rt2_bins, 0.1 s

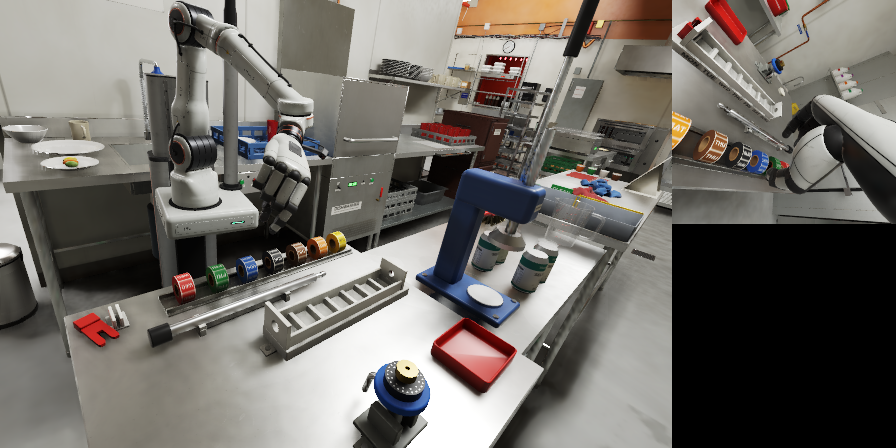R 570 60 143, 8 -47 -88, 98 -14 16, 44, tips 22 21 176, 22 111 178, 9 62 106, -14 57 94, -30 55 85. Camera 1182 -205 448, -74 54 -41, 54 83 13

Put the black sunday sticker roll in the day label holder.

0 128 132 123 118 134 137 172 128 128 128 128 128 128 128 128 128 128 128 128 128 128 128
